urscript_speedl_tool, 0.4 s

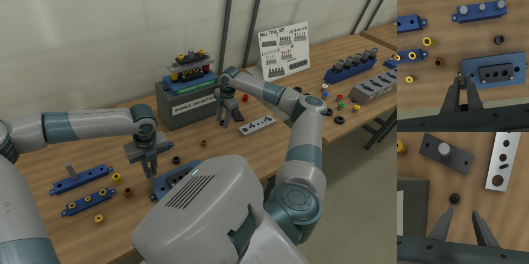R 156 814 851, 0 100 -1, 52 -1 -85, 47. L -136 722 484, -1 100 0, 85 1 52, 15. Base. Camera 862, 3 72 69, 100 -5 0

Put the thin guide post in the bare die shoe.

speedl(in_tool([0.041, -0.036, 0.008, -0.01, 0.00, 0.00]), a=5) # right
rq_move(162) # right
speedl(in_tool([-0.033, 0.047, 0.003, 0.00, 0.00, 0.00]), a=5) # left
rq_move(254) # left
set_base([0.000, 0.000, 0.000])
